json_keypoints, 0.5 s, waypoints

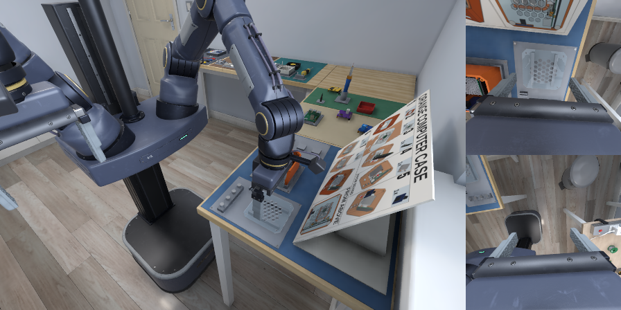R 363 -300 273, 0 0 -100, 0 -100 0, 110. L 559 10 64, 0 0 -100, 6 -100 0, 110. Base. Camera 716 -312 484, -50 60 -62, 78 62 -4
{"right": {"points": [362.7, -300.2, 393.0, 362.6, -235.1, 273.1, 362.5, -365.1, 273.0]}, "left": {"points": [559.2, 9.9, 184.3, 563.3, -54.8, 64.2, 554.9, 74.9, 64.4]}, "base": [0.0, 0.0, 0.000]}

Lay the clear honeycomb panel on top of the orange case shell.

{"right": {"points": [362.7, -300.3, 393.0, 362.7, -235.2, 273.0, 362.6, -365.2, 273.0]}, "left": {"points": [558.7, 10.1, 143.4, 563.3, -54.9, 23.5, 554.9, 74.8, 23.3]}}
